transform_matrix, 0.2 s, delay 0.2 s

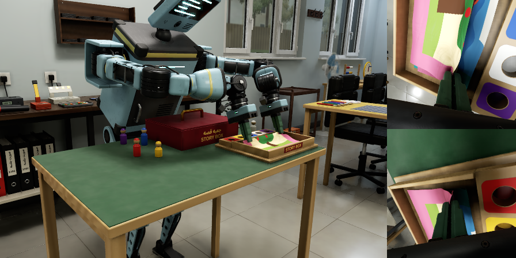R 570 68 46, 37 0 -93, -93 1 -37, 3. L 571 270 48, 37 0 -93, -93 1 -37, 3. Base. Camera 1279 -818 343, -73 64 -23, 65 76 1
right matrix: -0.005 -0.928 0.373 0.570 -1.000 0.006 0.002 0.068 -0.004 -0.373 -0.928 0.046; gripper: 0.003
left matrix: -0.006 -0.928 0.372 0.571 -1.000 0.005 -0.002 0.270 0.000 -0.372 -0.928 0.048; gripper: 0.003
base: 0.000 0.000 0.000

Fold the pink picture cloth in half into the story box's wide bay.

right matrix: -0.005 -0.928 0.372 0.570 -1.000 0.006 0.002 0.069 -0.005 -0.372 -0.928 0.046; gripper: 0.015
left matrix: -0.005 -0.929 0.371 0.571 -1.000 0.005 -0.001 0.270 -0.001 -0.371 -0.929 0.048; gripper: 0.015
